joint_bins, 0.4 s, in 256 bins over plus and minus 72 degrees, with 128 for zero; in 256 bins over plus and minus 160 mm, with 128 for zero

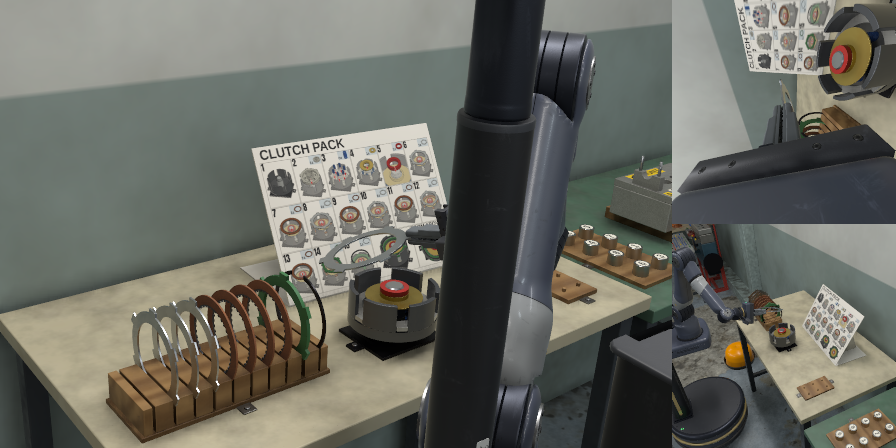R joints 55 30 107 98 61 -59, 481 -259 228, 95 16 -27, -23 -26 -94, 2. Torso joints 494. Base. Camera -461 567 749, 75 -54 -38, -56 -82 5

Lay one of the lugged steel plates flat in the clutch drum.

133 158 121 156 142 111 0 128 128 128 128
